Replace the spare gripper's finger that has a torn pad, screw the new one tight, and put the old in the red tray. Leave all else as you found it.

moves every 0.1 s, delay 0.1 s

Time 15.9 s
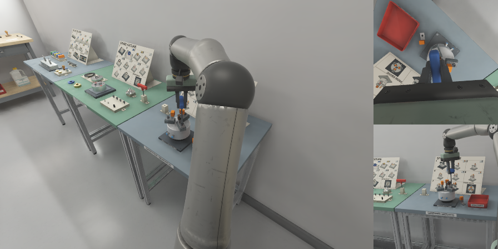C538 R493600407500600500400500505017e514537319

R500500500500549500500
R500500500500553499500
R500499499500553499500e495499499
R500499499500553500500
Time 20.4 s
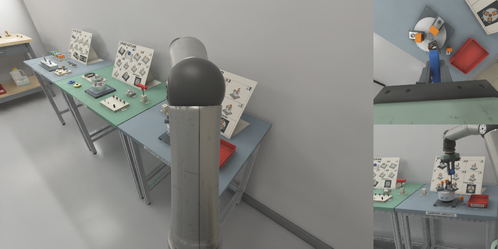C538 R493602407500600501597500523017e503535317

R501502500499446500500e511501502
R500502500500446500500
R501502500500446500500
R500502500500446500500
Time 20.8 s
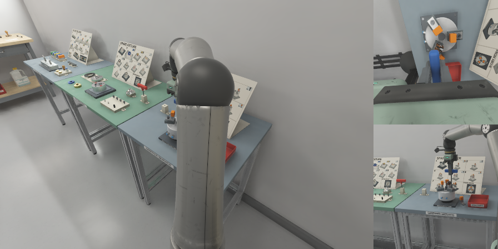C538 R493602407500600500549500587017e506536317

R500502500499446500500
R500502500499446500500
R500502500500446500500
R500502500500446500500
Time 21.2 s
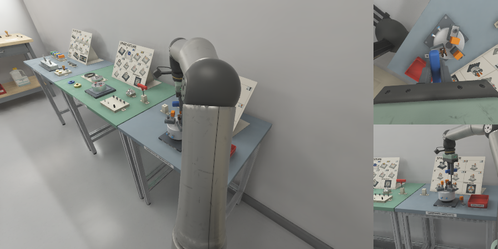C538 R493602407500600500469500595017e509536318

R500502500500446500500
R500502500499446500500
R500502500499446500500e513504504
R500502500499446500500
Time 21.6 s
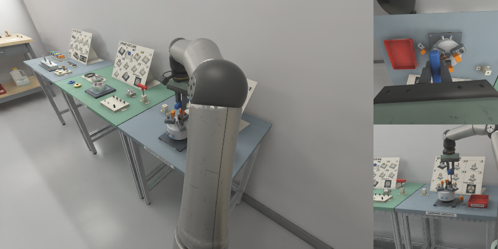C538 R493602407501600500414500551017e512537318

R500501500500451501500
R500497500500473501500
R500493500500497501500
R500493500500515500500
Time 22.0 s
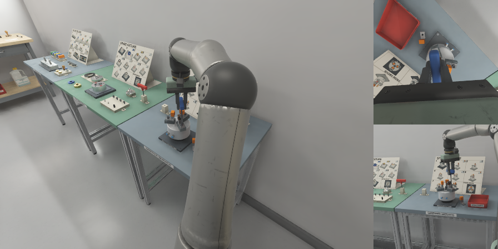C538 R493601407500600500401500490017e516538319

R500498500500526500500
R500500500500538500500
R501500500500549500500
R500500500500553500500
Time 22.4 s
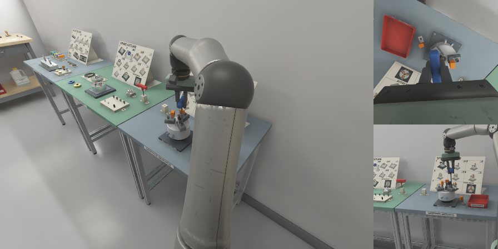C538 R493600407500600500407500538017e513537318

R500500500500553500500
R500500499500553499500
R500500499500554500500
R500500500500554500500
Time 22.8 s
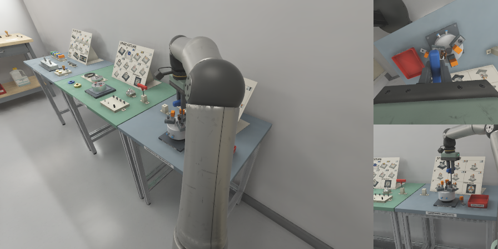C538 R493600406500600500465500594017e508536317

R500500500499554500500
R500500500500554500500
R500499500500553500500
R500499500500553500500e497500500
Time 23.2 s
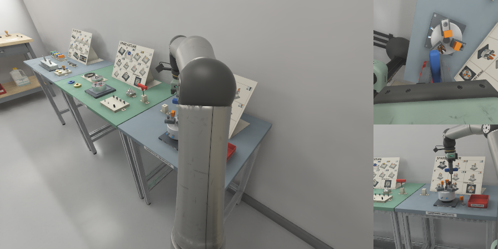C538 R493600406500600500547500588017e505535317

R500500500500554500500
R500500499500554500500
R499500500500554500500
R500500500500554500500
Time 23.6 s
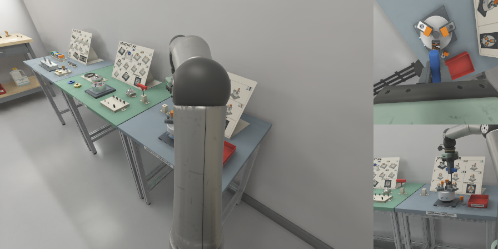C538 R493600406500600500597500525017e503535317

R500500500500554500500
R500500500500554500500
R500500501500553500500
R500500500500553500500
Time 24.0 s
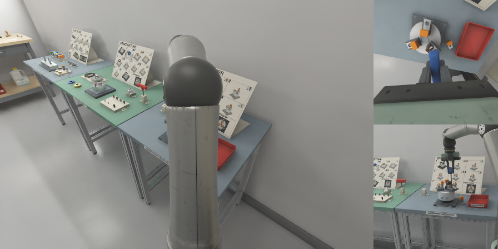C538 R493600406500600500583500445017e499535317

R499500500500554500500
R500500500500554500500
R500500501500554500500e497500500
R500499500500554500500
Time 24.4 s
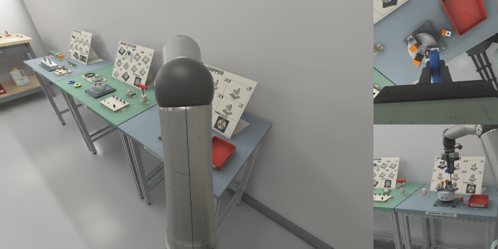C538 R493600407500600500515500401017e497535317

R501499500500550500500
R500500500500533500500
R500501500500515500500
R500505500500505500500
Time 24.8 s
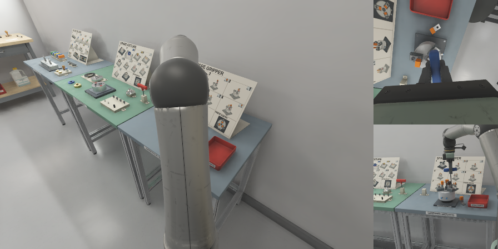C538 R493600407500600500455500411017e495535317

R500508500
hold
R500502500
hold
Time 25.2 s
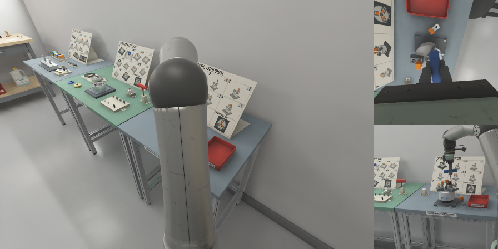C538 R493602407500600500453500412017e495536317

R500502500500500500500
hold
R500502500500496500500
R500502500500477500500
R500502500500457500500
R500502500500448500500
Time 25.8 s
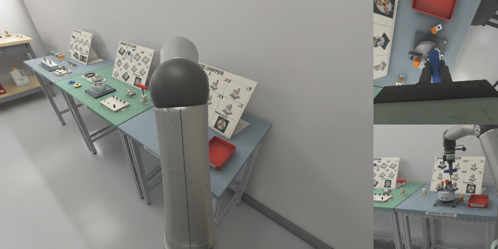C538 R493602407500600500485500401017e496535317

R500502500500446500500
R500502500500446500500
R500502500500446500500
R500502500500446500500
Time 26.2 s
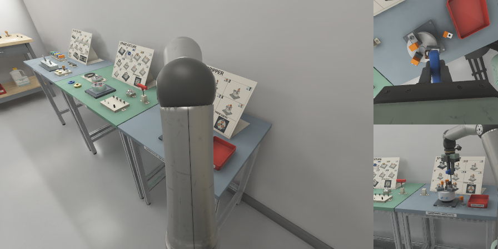C538 R493602407500600500562500422017e499535316

R500502500500446500500
R500502500500446500500e510501502
R500502500499446500500
R500502500499446500500
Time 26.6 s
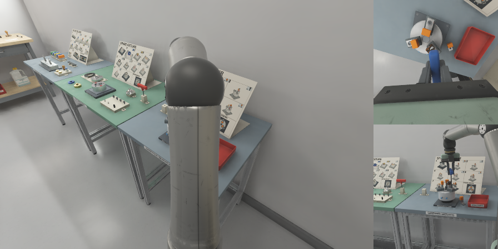C538 R493602407500600500600500493017e502535317

R500502500500446500500
R500502499500446500500
R500502500500446500500
R500502500500446500500
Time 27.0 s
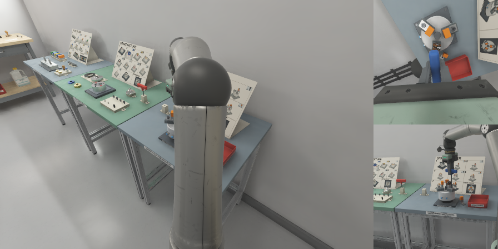C538 R493602407500600500573500568017e505535317

R500502500499446500500
R500502500499446500500
R500502500500446500500
R500502500500446500500e511502502
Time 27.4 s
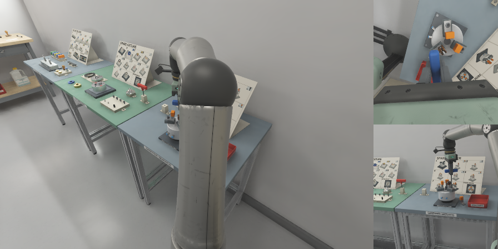C538 R493602407500600500500500600017e507536317

R500502500500446500500
R501502500499446501500
R500502500499446500500
R500502500500446500500
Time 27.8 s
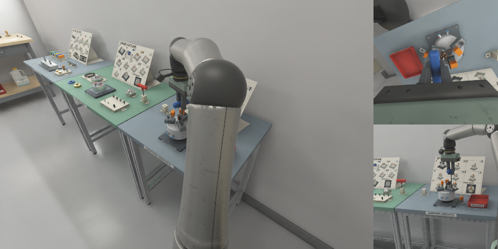C538 R493602407500600500426500567017e512537318

R500502500500446500500
R500502500500446500500
R500501500499451500500
R500497500499473501500
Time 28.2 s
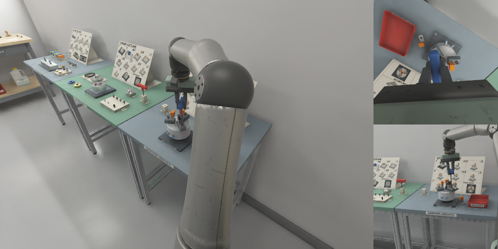C538 R493602407500600500400500495017e515537319

R500493500500497501500
R500493500500515500500
R500498500500527500500
R500500500500538500500
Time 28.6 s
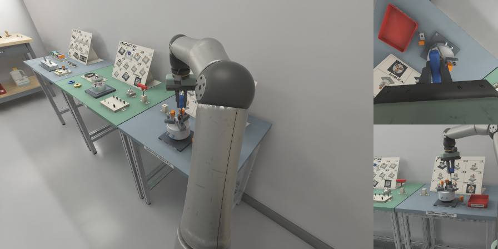C538 R493600407500600500401500512017e514537319

R500499499500548500500
R500500500500553499500e495499499
R501500500500554499500
R501500500500553500500
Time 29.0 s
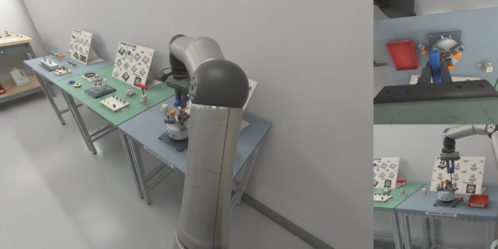C538 R494600407500600500439500579017e511536318

R500500500500553500500
R500500500500554500500
R500500500500554500500
R500500499500554500500
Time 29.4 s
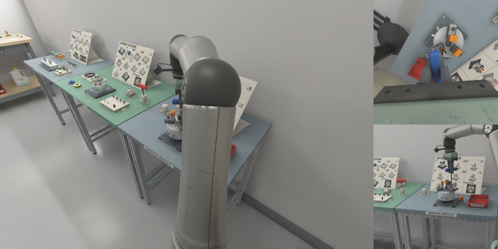C538 R494600407500600500517500598017e507536317

R500500500500553500500
R499499500500553500500
R500500500500554500500
R500500499500554500500
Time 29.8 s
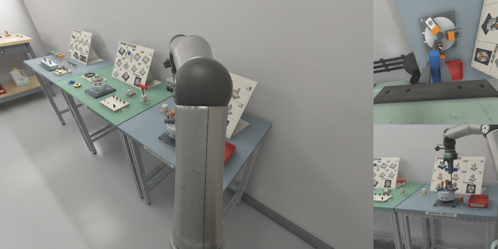C538 R493600406500600500585500553017e504535317

R500500500500553500500
R499500500500554500500
R500500500500554500500e497500500
R500500500500553500500
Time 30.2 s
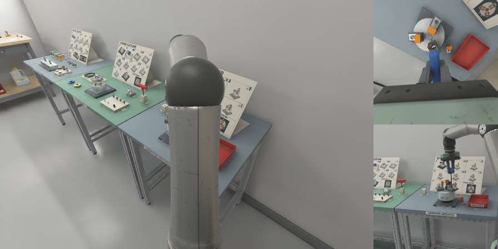C538 R493600406500600500596500473017e501535316

R500500500500554500500
R499500500500554500500
R500499501500553500500
R500500501500554500500
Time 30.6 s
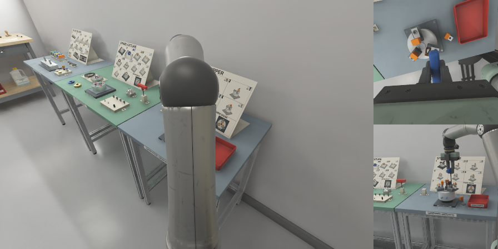C538 R493600407500600500545500411017e498535317

R500500500500554500500
R500500500500554500500
R500500500500550500500
R500500500500533500500
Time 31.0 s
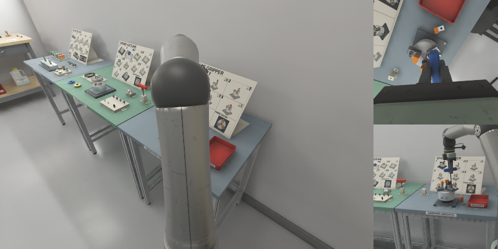C538 R493600407500600500466499406017e495536317

R500500500501515500500
R501504500
R500508500500501500500
R500506500
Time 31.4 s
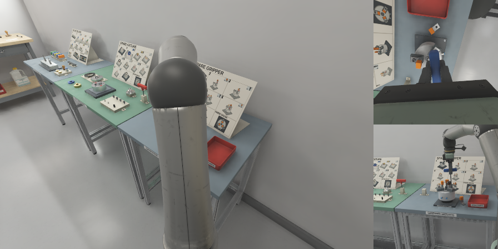C538 R493602407500600500453500412017e495535316

hold
hold
R500502500500477500500
R500502500500454500500
R500502500499447500500e510500501
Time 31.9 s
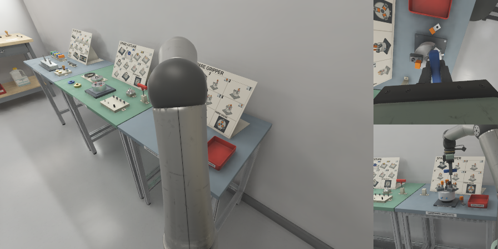C538 R493602407500600501475500403017e496535316

R500502500499446500500
R500502499500446500500
R500502499500446500500
R500502500499446500500
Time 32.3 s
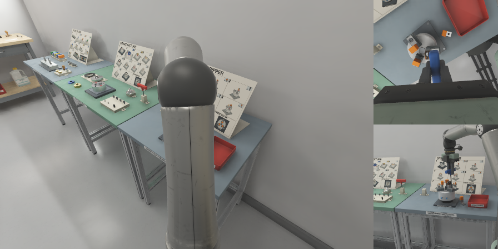C538 R493602407500600501554501416017e499535316

R500502500499446500500
R500502499500446500500
R500502499500446500500
R500502500499446500500
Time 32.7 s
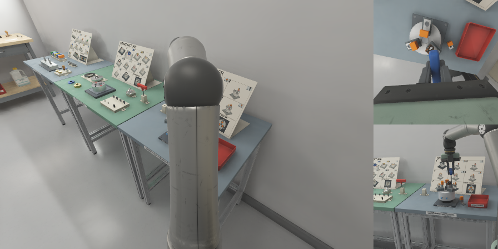C538 R493602406500600501598500483017e502535316

R500502500499446500500
R500502500499446500500e510501502
R500502500500446500500
R500502500500446500500
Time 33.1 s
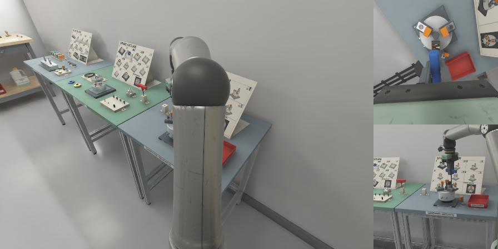C538 R493602407500600500580500560017e505535317

R500502500500446500500
R500502500500446500500
R500502500500446500500
R500502500500446500500
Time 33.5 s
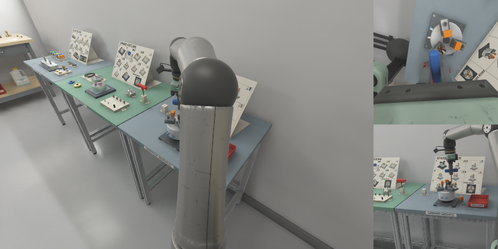C538 R493602407500600501510500600017e508536317

R500502500499446500500
R500502500499446500500e511503503
R500502500500446500500
R500502500500446500500
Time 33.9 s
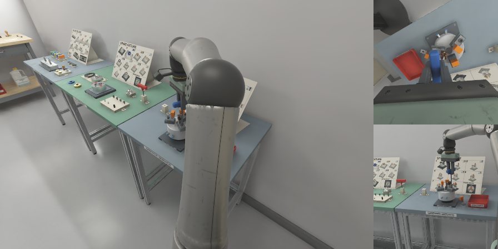C538 R493602407500600500434500575017e512537318

R500502500500446500500
R500502500499446500500
R500501500499450500500
R500497500500473500500
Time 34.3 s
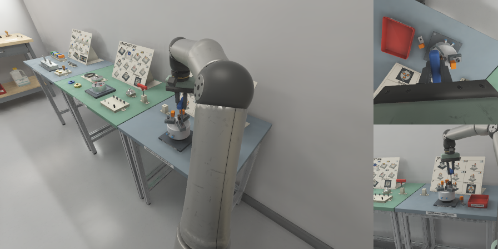C538 R493602407500600500400500503017e515538319

R500493500500498501500
R500493500500515500500
R500498500500526500500
R500500500500538500500
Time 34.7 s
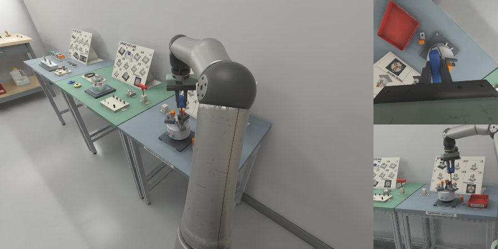C538 R493600407500600500400500505017e514537319

R500500500500548500500
R500500500500553500500
R501500500500554500500e495499499
R501499500500554500500
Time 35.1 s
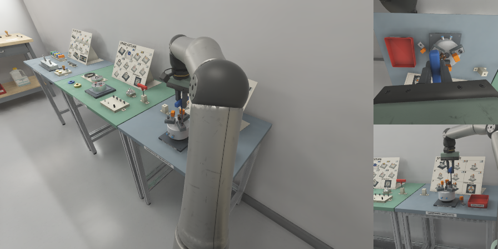C538 R493600407500600500430500572017e511536318

R501500500500553500500
R499500499500553500500
R500500499499554500500
R500500500499554500500
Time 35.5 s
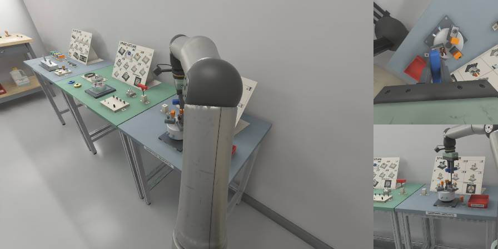C538 R493600406500600500506500600017e508536317

R500500500500554499500
R499499500500553499500
R499499500500553500500
R500500500500554500500
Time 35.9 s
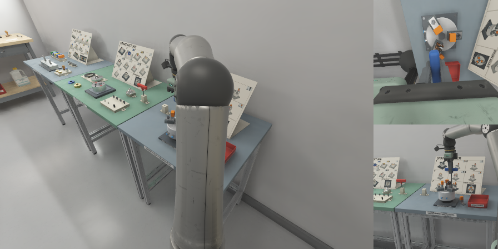C538 R493600407500600500578500562017e504535317

R500500499500554500500
R500500500500554500500e497500499
R500500500500554500500
R500500500500554500500
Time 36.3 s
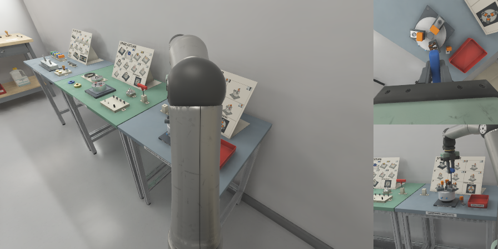C538 R493600406500600500599500483017e502535317

R499500500500553500500
R500500501500553500500
R500500501500554500500
R500500500500554500500
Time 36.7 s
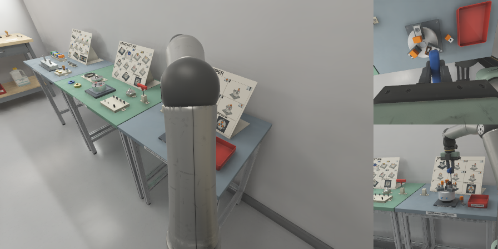C538 R493600407500600500554500416017e498535317

R500500500500554500500
R500500500500554500500
R500500500500550499500
R500499500500533499500
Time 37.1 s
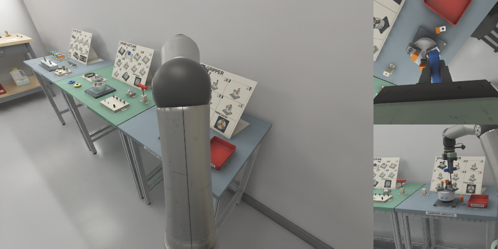C538 R493600407500600500474500403017e495535317

R500500500501515500500
R501505500501505500500
R500508500500501500500e504500501
hold
